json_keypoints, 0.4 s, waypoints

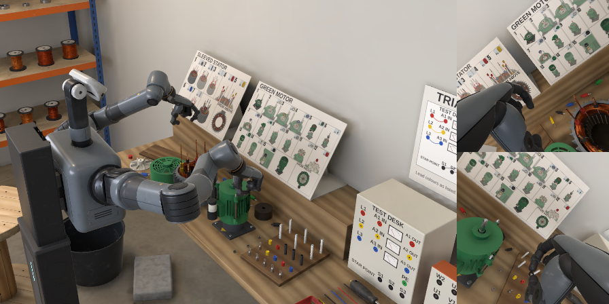R 515 -248 238, -1 -1 -100, 100 4 -1, 0, tips 17 34 108, 25 56 109, 6 45 65, -13 42 58. L 546 260 289, 0 0 -100, -99 -11 0, 28, tips 17 -16 108, 27 -78 109, 6 -44 75, -13 -40 66. Base. Camera -402 -1595 1292, 46 74 -48, 85 -53 0
{"right": {"points": [516.3, -247.2, 358.1, 505.3, -248.8, 238.2, 525.3, -248.0, 238.0], "thumb": [16.8, 34.0, 107.6], "index": [24.7, 55.8, 109.2], "middle": [5.6, 44.7, 64.9], "ring": [-13.4, 41.9, 57.7]}, "left": {"points": [546.4, 259.5, 409.3, 521.8, 257.0, 289.4, 569.9, 262.1, 289.2], "thumb": [16.9, -15.7, 107.7], "index": [26.8, -77.5, 109.4], "middle": [5.6, -43.7, 74.6], "ring": [-13.1, -40.5, 66.3]}, "base": [0.0, 0.0, 0.000]}

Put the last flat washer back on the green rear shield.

{"right": {"points": [524.4, -169.1, 345.4, 513.8, -170.7, 225.5, 533.7, -169.9, 225.4], "thumb": [18.1, 37.8, 106.2], "index": [24.8, 52.1, 107.7], "middle": [5.6, 44.7, 64.8], "ring": [-13.3, 41.9, 57.6]}, "left": {"points": [546.8, 259.7, 409.2, 522.0, 257.1, 289.4, 570.3, 262.3, 289.1], "thumb": [17.0, -15.7, 107.7], "index": [26.9, -77.9, 109.3], "middle": [5.6, -43.9, 74.4], "ring": [-13.3, -40.6, 66.0]}, "base": [0.0, 0.0, 0.001]}
